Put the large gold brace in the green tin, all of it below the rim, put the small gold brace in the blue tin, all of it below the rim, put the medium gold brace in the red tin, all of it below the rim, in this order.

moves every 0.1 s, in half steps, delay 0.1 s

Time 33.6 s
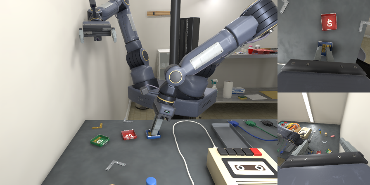C519 R459506427522539411403499476110e470459551 L507590402468595497492500600014e591491402

L441452518e464496493
L412464528e432504482
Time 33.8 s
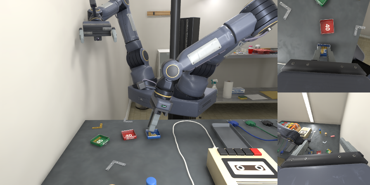C519 R459506427522539411403499476110e470459551 L503585403468595497491500600020e590490403

L394478533501498502500e410514476
L388488534499498503500e399520477
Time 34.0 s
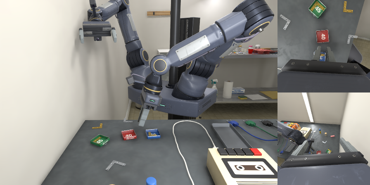C519 R459506427522539411403499476110e470459551 L492582406468595497491500600020e583490401

L387492535
L387496535499500503500
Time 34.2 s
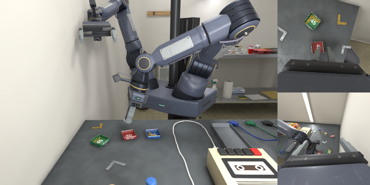C519 R459506427522539411403499476110e470459551 L480581410467594497491500600020e572492399

L393498534500500504500
L401500532
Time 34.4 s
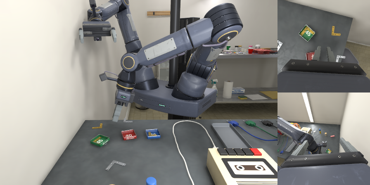C519 R459506427522539411403499476110e470459551 L467581414467594497491500600020e560495398

L410504529
L428510523499498503500
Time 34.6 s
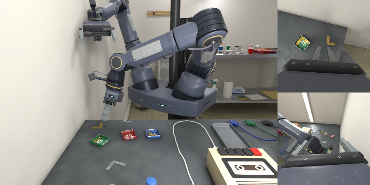C519 R459506428522539411403499476110e470459551 L457581417466594497491500600020e550498398

L447514517
L471516510
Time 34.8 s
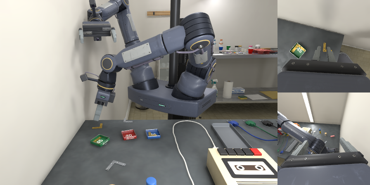C519 R459506428522539411403499476110e470459551 L449583420466594497490500599020e541500400

L490516503
L500510500
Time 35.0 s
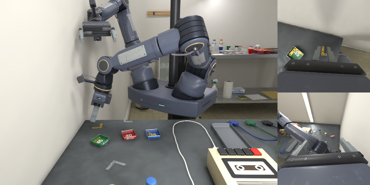C519 R459506428522539411403499476110e470459551 L447585420465594497490500599020e537502400

hold
hold
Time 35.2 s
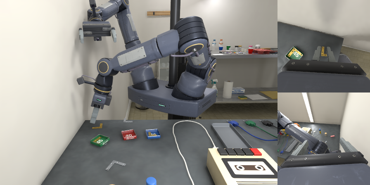C519 R459506428522539411403499476110e470459551 L446586420465594497490500599020e537503400

L499508498
L496520498
